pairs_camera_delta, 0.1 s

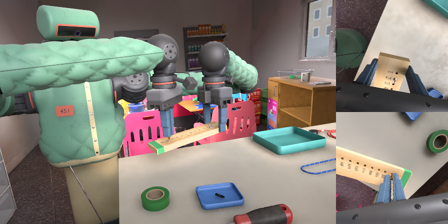R 1 53 605, 8 97 24, -47 25 -84, 6. L 146 41 696, 6 97 22, 47 17 -87, 60. Camera 301, -8 -97 -23

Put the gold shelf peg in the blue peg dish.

R: position x=-1 y=-2 z=+1 rotation rx=+2.1 ry=+26.0 rz=+6.2 grip=-6 | L: position x=-1 y=-1 z=+1 rotation rx=+0.1 ry=+0.2 rz=-0.6 grip=-10
